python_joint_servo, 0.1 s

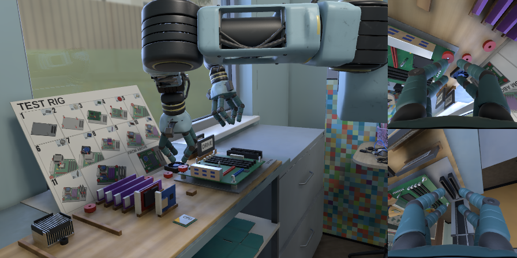R joints 97 30 -106 73 -61 90 -28, 490 -141 134, -35 14 -93, -38 -92 0, 23, tips 19 -20 131, 19 19 131, -19 19 131, -19 -19 131. L joints 95 41 -108 97 -86 60 80, 515 119 84, 12 -23 -97, 90 43 1, 15, tips 18 15 131, 19 -16 131, -19 -16 131, -19 17 131. Torso joints 675. Base. Camera -4 783 342, 56 -80 -22, -82 -56 -5
right.servo_j([1.700, 0.525, -1.855, 1.277, -1.056, 1.570, -0.488])
right.gripper.move(0.023)
right.move_thumb(0.019, -0.020, 0.131)
right.move_index(0.019, 0.019, 0.131)
right.move_middle(-0.019, 0.019, 0.131)
right.move_ring(-0.019, -0.019, 0.131)
left.servo_j([1.663, 0.713, -1.886, 1.696, -1.498, 1.047, 1.398])
left.gripper.move(0.015)
left.move_thumb(0.018, 0.015, 0.131)
left.move_index(0.019, -0.016, 0.131)
left.move_middle(-0.019, -0.016, 0.131)
left.move_ring(-0.019, 0.017, 0.131)
torso.move(0.675)
base.move(0.000, 0.000, 0.000)

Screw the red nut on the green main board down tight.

right.servo_j([1.699, 0.526, -1.856, 1.279, -1.057, 1.567, -0.488])
right.move_middle(-0.019, 0.019, 0.130)
right.move_ring(-0.019, -0.018, 0.130)
left.servo_j([1.674, 0.619, -1.890, 1.569, -1.408, 1.199, 0.927])
left.gripper.move(0.003)
left.move_thumb(0.018, 0.007, 0.128)
left.move_index(0.019, -0.003, 0.126)
left.move_middle(-0.019, -0.004, 0.126)
left.move_ring(-0.019, 0.005, 0.127)
torso.move(0.676)
